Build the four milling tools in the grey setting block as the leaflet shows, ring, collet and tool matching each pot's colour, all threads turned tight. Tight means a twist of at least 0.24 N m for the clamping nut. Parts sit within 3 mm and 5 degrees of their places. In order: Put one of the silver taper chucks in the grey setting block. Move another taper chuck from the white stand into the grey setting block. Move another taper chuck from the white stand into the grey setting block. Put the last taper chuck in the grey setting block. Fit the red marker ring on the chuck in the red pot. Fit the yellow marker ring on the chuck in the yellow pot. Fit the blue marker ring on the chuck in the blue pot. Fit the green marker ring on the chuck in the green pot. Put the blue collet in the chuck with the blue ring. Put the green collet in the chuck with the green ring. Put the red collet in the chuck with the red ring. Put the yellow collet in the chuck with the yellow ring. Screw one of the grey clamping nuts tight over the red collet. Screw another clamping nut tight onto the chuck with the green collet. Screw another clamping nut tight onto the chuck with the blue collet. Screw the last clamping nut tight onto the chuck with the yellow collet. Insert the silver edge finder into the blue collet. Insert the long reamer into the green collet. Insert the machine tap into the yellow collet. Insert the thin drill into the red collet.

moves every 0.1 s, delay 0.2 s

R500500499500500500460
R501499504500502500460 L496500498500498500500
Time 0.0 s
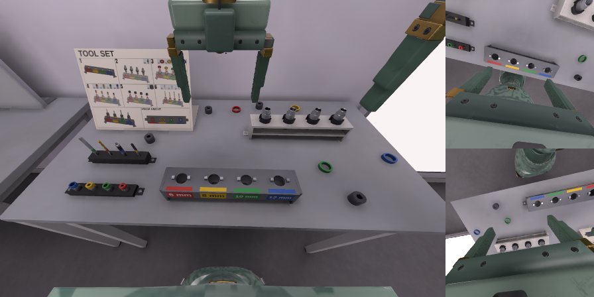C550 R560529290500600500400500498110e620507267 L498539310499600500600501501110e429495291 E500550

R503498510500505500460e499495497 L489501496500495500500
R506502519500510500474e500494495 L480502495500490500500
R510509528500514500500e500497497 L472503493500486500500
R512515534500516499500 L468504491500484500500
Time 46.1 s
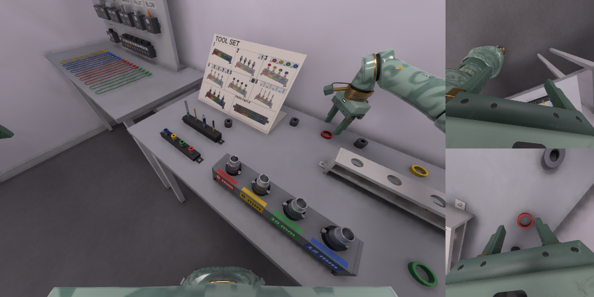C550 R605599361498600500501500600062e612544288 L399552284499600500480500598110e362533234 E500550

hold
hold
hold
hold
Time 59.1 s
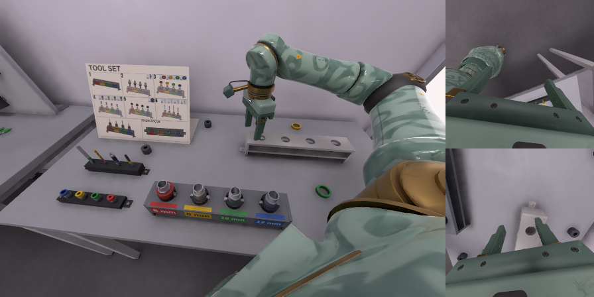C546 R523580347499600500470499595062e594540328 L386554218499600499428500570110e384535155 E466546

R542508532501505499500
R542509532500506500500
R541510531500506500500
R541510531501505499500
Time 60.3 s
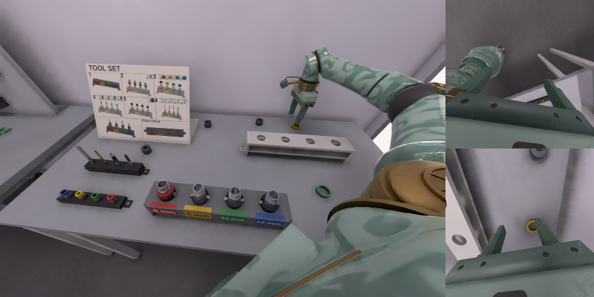C546 R576594388498600500495500600062e602543321 L386554218499600499428500570110e384535155 E466546

R510516509501502499500
R503509504
hold
hold
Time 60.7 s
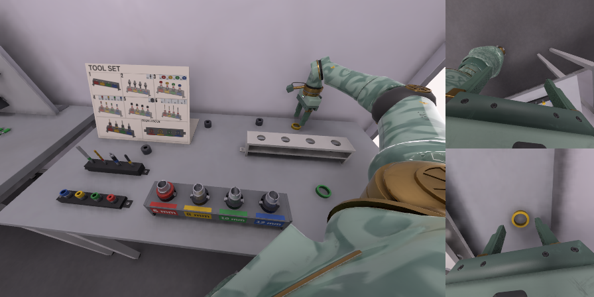C546 R587603397498600500501500600062e598545325 L386554218499600499428500570110e384535155 E466546

hold
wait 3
R499500500
hold
hold
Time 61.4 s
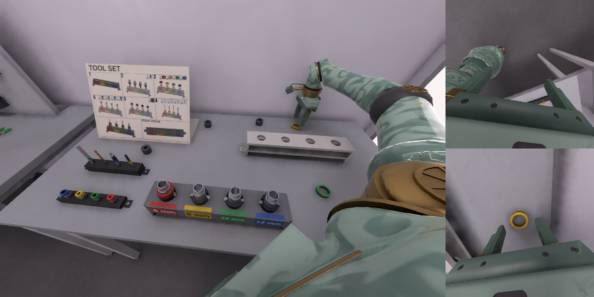C546 R587604397499600501501499600062e597546325 L386554218499600499428500570110e384535155 E466546

hold
R501506499
R501513499
R501516499
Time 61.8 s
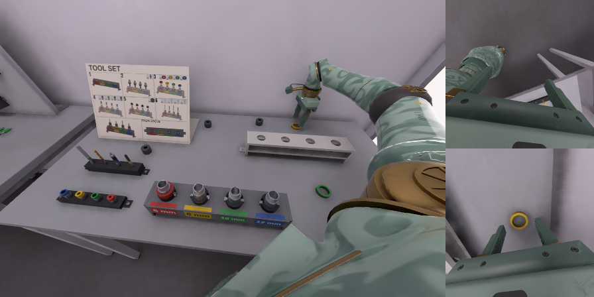C546 R587604397499600501501499600062e597546325 L386554218499600499428500570110e384535155 E466546

R500515499
R500510500
R500505500
hold
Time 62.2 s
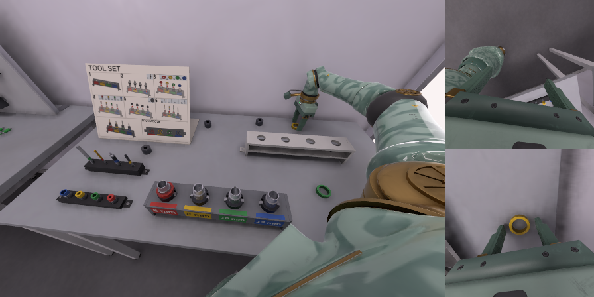C546 R587610397499600501501499600062e597547325 L386554218499600499428500570110e384535155 E466546

hold
hold
R500500500500500500460
R500500500500500500460
R500500499500500500460
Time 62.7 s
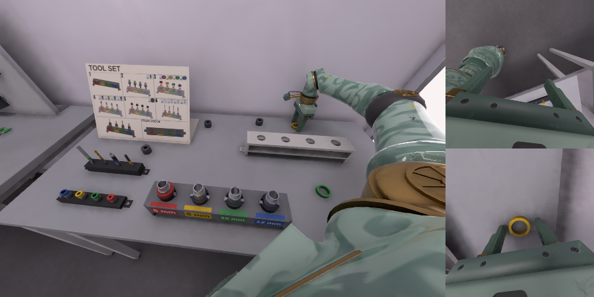C546 R587612397499600501501499600062e597548326 L386554218499600499428500570110e384535155 E466546

R500499499500500500490
R501499500500500500490
R500499500500500500490
hold
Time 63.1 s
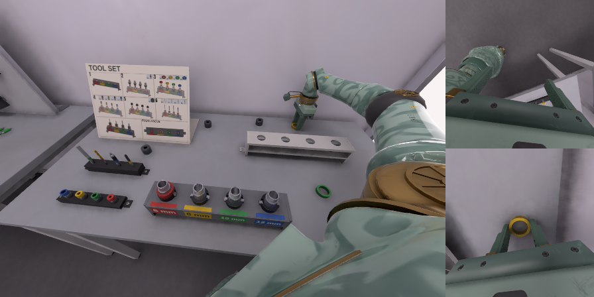C546 R587612397499600501501499600041e597548325 L386554218499600499428500570110e384535155 E466546

hold
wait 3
R500491499
R497481497501499500500
R489472489501498500500
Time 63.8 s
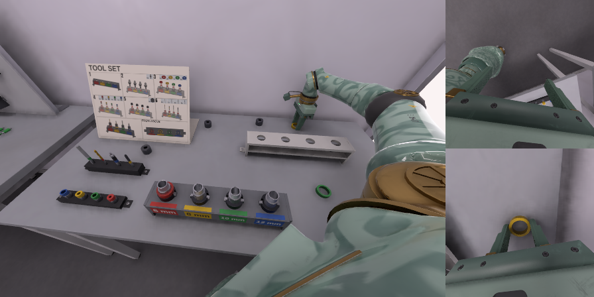C546 R587612397499600501501499600041e597548326 L386554218499600499428500570110e384535155 E466546

R481469480501497500500
R473470473501496501500
R468474469500496501500
R464477466500496500500
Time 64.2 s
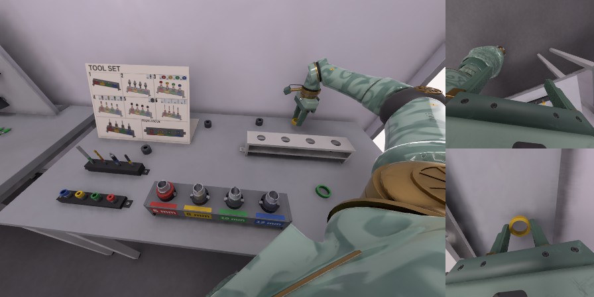C546 R584603394499600502499498600041e602544321 L386554218499600499428500570110e384535155 E466546

R463481465500496500500
R463483464501496501500
R462484463501496501500
R462486463500496501500
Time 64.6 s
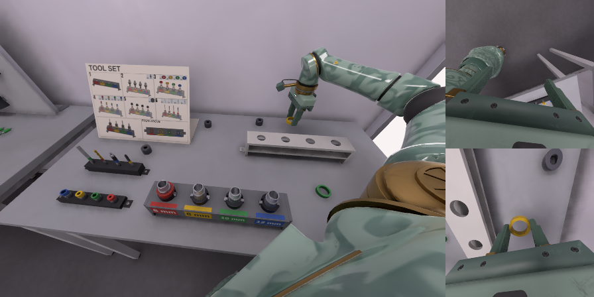C546 R568592379499600504492495600041e608541316 L386554218499600499428500570110e384535155 E466546

R462487463500496501500
R462488464501496501500
R461488463501496501500
R461489462500496500500
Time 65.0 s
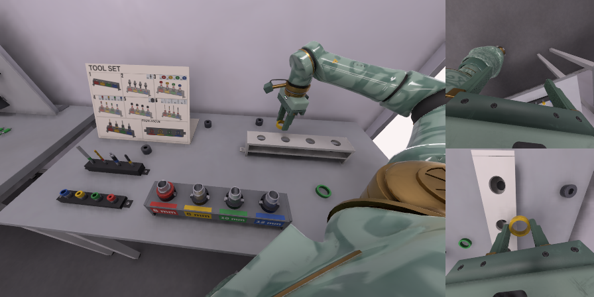C546 R552586363498600506487493599041e609540315 L386554218499600499428500570110e384535155 E466546

R461490463500496500500
R460491462500496501500e481498519
R460491462501496501500
R460491462501496501500
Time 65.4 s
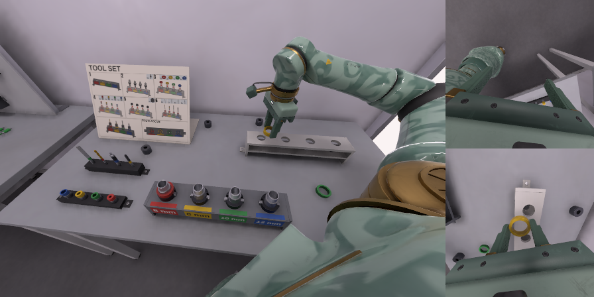C546 R537581347498600508481491598041e604541320 L386554218499600499428500570110e384535155 E466546

R460492461500496501500
R461493461500496501500
R460493461501495501500
R460494462501495501500
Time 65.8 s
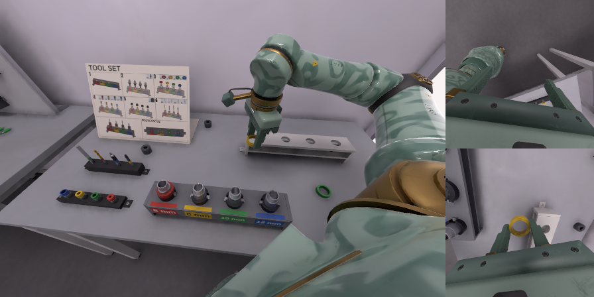C546 R522578333497599510476489597041e592540329 L386554218499600499428500570110e384535155 E466546

R459495461500496500500
R460496461500496500500
R461497461501496501500
R464499464500496501500
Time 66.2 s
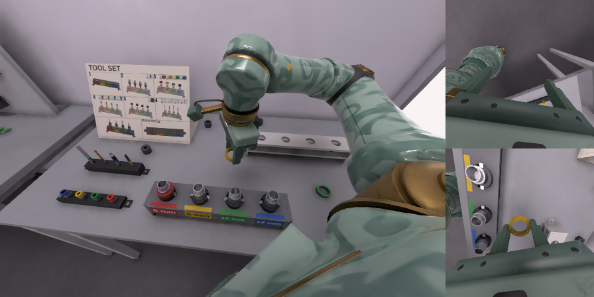C546 R504575315496599512469488594041e569539339 L386554218499600499428500570110e384535155 E466546

R467501467500496501500
R475503476
R484505484500498501500
R492504491
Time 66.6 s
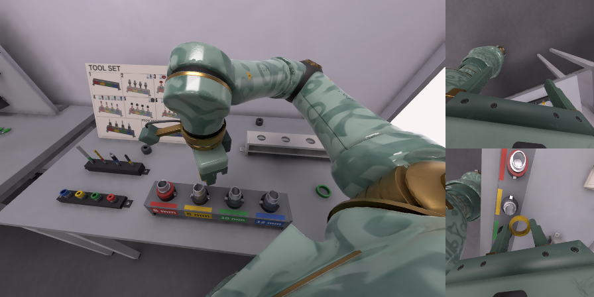C546 R489575300496599513464486592041e543537340 L386554218499600499428500570110e384535155 E466546

hold
hold
hold
hold
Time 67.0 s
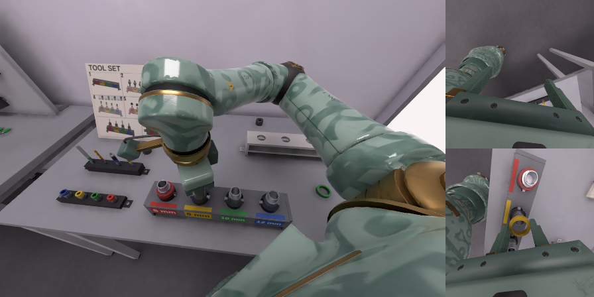C546 R485576295495599513462486592041e536538339 L386554218499600499428500570110e384535155 E466546

hold
R501499500
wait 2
R501500499
hold
R500501500
R500506500
R501512500500500501500
R501515500
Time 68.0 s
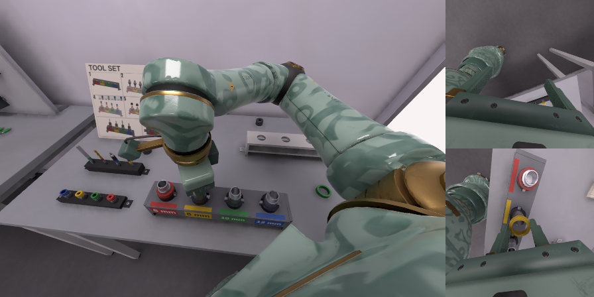C546 R485576295495599513462486592041e536538339 L386554218499600499428500570110e384535155 E466546

R501516500
R500512500
R500508500
hold
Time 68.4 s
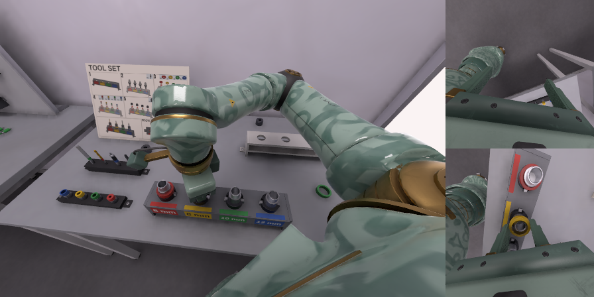C546 R485583295494599513463486592041e537542340 L386554218499600499428500570110e384535155 E466546

R500501501
hold
R500500501
R500501500496500498500e502508500
